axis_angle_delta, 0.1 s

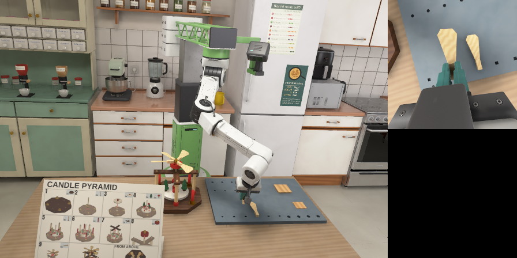R 842 -23 112, -47 15 -87, 29 96 0, 11. Base. Camera 1811 -602 834, -88 30 -36, 30 95 6

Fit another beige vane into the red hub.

position: -1.5 -2.7 3.4; rotation: 0.03 0.06 -1.00 9.4; gripper: 0.0
base: 0.0 0.0 0.0
